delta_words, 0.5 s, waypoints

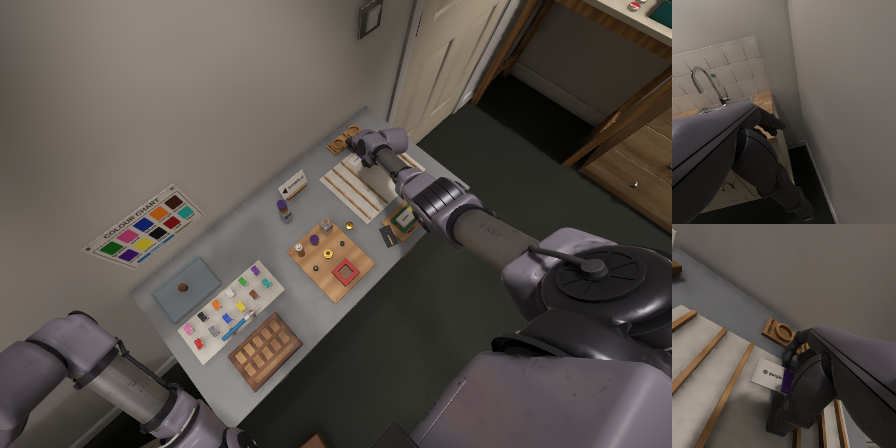R 82 882 591, 0 100 2, -58 -2 81, 29, tips 16 17 108, 24 76 110, 5 44 74, -11 41 66, -27 38 60. L -526 552 -87, -38 91 18, 61 10 79, 96, tips 15 12 123, 26 -105 124, 5 -106 125, -16 -106 122, -40 -102 103. Base. Camera 887, 0 93 36, 100 0 0

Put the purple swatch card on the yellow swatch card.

R right 0 tipaway 0 close 11t500507500i500491500m500500500r500500500l500500500 L right 0 B500500500
